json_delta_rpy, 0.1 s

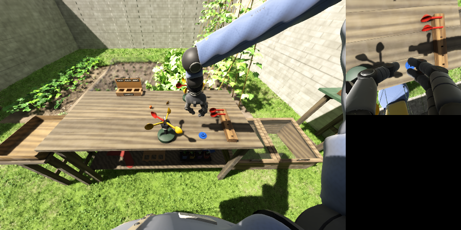R 666 -184 1010, 19 -21 -96, -29 -94 15, 18, tips 0 -21 177, 15 20 178, -15 20 178. Base. Camera 139 -9 1509, 72 -3 -70, -5 -100 0

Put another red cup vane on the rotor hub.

{"arm": {"position": {"x": 12.8, "y": -23.7, "z": -9.3}, "rotation": {"roll": -0.2, "pitch": 0.3, "yaw": -8.8}}}
